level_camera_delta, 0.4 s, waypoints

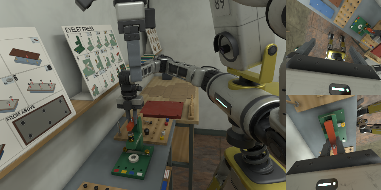R -80 403 737, 0 100 0, 96 0 -27, 19. L -21 81 383, 0 100 0, -4 0 100, 110. Base. Camera 1429, -3 35 94, 100 8 0

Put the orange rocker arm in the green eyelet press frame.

R501518501499500500482 L500500500 B500500500
